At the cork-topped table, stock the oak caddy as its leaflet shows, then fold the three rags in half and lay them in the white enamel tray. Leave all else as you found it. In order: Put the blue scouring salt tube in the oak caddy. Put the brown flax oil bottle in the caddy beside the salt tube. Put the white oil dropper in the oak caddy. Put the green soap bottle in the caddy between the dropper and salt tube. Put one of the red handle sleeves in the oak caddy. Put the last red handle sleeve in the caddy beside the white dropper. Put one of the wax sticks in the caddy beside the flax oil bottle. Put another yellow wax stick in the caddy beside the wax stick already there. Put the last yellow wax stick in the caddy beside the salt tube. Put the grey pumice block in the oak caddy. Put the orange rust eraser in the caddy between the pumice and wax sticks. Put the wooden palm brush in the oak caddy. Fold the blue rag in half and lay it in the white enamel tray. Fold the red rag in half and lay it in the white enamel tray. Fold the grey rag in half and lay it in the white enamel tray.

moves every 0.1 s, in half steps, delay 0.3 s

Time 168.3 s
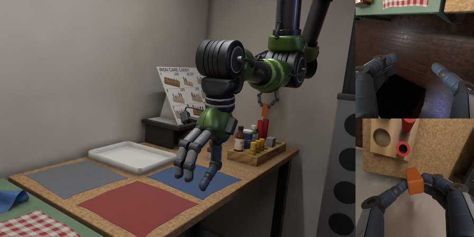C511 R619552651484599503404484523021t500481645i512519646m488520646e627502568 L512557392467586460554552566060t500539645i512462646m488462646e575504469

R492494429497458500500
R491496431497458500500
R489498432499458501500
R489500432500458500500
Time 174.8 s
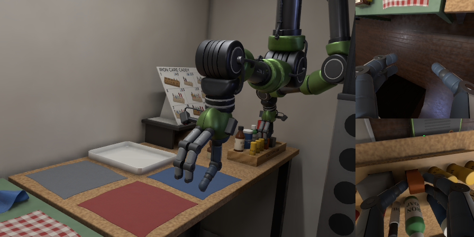C511 R608587599492599487438484423026t500479645i512523647m488523646e644502523 L512557392467586460554552566060t500539645i512462646m488462646e575504469

hold
Rt500495501
Rt500495501
Rt500494501
hold
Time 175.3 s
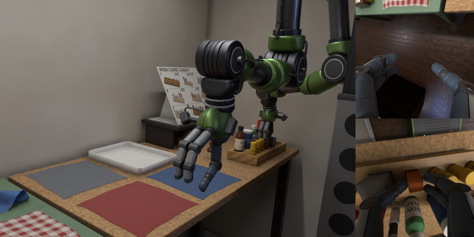C511 R608587599492599487438485423027t500478645i512523647m488523646e644502523 L512557392467586460554552566060t500539645i512462646m488462646e575504469

Rt500494501
hold
Rt500494501
R503500503
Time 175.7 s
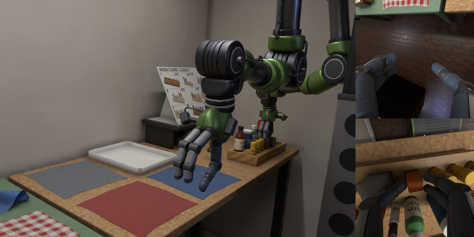C511 R608587599492599487438485423028t500477645i512523647m488523646e644502523 L512557391467586460554552566060t500539645i512462646m488462646e575504469

R503492503
R503478503t500494501
R504464501
R504442501
R503426500t500502500
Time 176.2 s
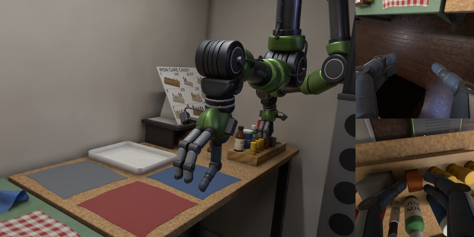C511 R608586599492599487438485423031t500475645i512523647m488523646e644502523 L512557392467586460554552566060t500539645i512462646m488462646e575504469

R499414499t500504500m500501500
R496410499i500501500
R484412498
R470420498500498500500t500499500i500502500m500502500
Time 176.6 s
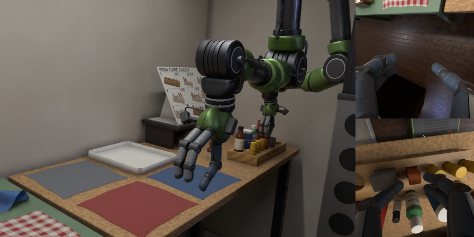C511 R608575600492599487438484423032t500473646i512523647m488523646e645501521 L512557392467586460554552566060t500539645i512462646m488462646e575504469

R448438498501496499500
R429458497503494500500t500498500i500502500m500502500
R417478495504492499500t500498500i500502500m500502500
R410490494504492499500t500498500m500502500
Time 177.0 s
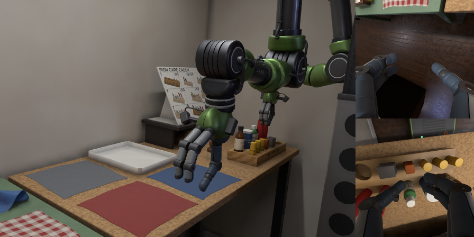C511 R605563599492599487438485423032t500475646i512525647m488524647e646501522 L512557392467586460554552566060t500539645i512462646m488462646e575504469

R408496495506492497500t500497500i500502500m500503500
R407498494506490497500t500498500
R407498494506490497500t500497500i500503500m500503500
R408500492506490497500
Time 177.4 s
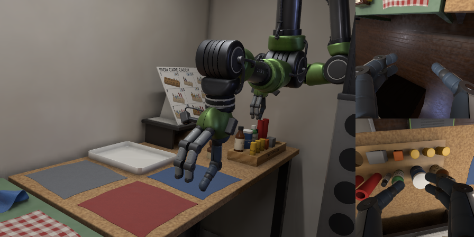C511 R592559599493599489441488420037t500472646i512527647m488526647e646503530 L512557392467586460554552566060t500539645i512462646m488462646e575504469

R410504488507490499500t500497500i500503500m500503500
R411506484507490499500
R413512477507490499500t500497500i500503500m500503500
R415516471506490497500t500498500
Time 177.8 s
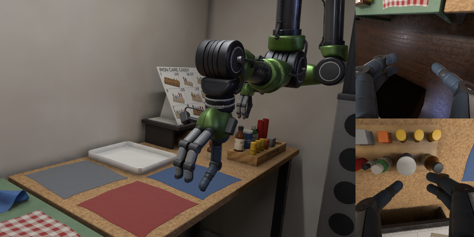C511 R577559597496600493446492417043t500469646i512529647m488529647e640505539 L512557392467586460554552566060t500539645i512462646m488462646e575504469

R420520464506490497500t500497500i500503500m500503500
R421524460504490499500
R428532458504490499500
R435542460504492499500
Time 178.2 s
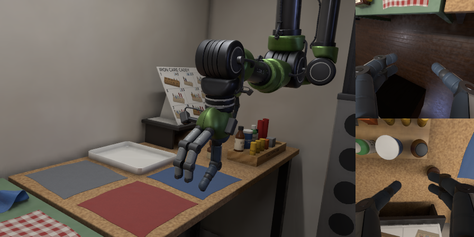C511 R562561594498600497450496413048t500467646i512532647m488532647e632505544 L512557392467586460554552566060t500539645i512462646m488462646e575504469

R448558467
R461570474
R476582484
R489586491
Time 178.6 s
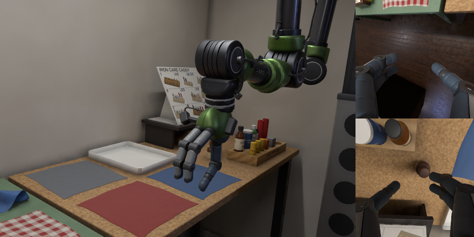C511 R551567587500600500455499411052t500465646i512533647m488534647e624505546 L512557392467586460554552566060t500539645i512462646m488462646e575504469

R499580496
R501568499
R503550500
R503534500
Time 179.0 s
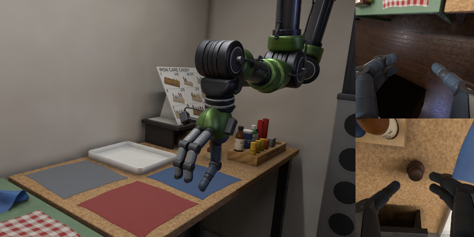C511 R546580585500600500455500411052t500465646i512533647m488534647e619504547 L512557392467586460554552566060t500539645i512462646m488462646e575504469

R503518500
R503508500
hold
Rt500503500i500497500m500497500
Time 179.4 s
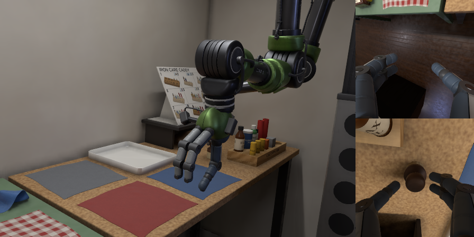C511 R546589585500600499455499411052t500465646i512533647m488534647e617504548 L512557392467586460554552566060t500539645i512462646m488462646e575504469

Rt500505500i500494500m500495500
Rt500505500m500495500
Rt500506500i500494500m500495500
Rt500506500i500494500m500495500
